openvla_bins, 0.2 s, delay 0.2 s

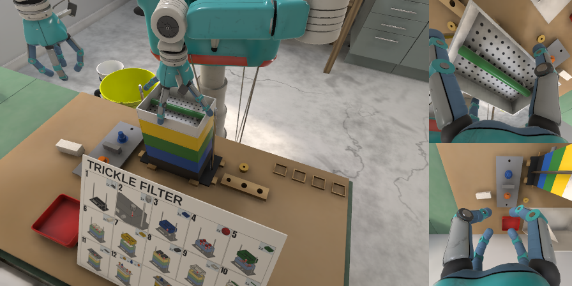R -362 -177 606, -5 65 76, 40 71 -59, 44, tips 0 -29 123, 29 0 123, 0 28 123, -29 0 123. L -96 -102 655, -6 65 76, -47 65 -60, 126, tips 0 72 124, 96 0 108, 0 -73 123, -96 0 108. Base. Camera 702, 5 -65 -76

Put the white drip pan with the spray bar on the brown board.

128 128 128 128 128 128 88 128 128 128 128 128 128 128 128 128 128 128 128 128 128 128 128 128 128 255 128 126 128 128 128 128 128 129 128 128 128 128 128 128 128
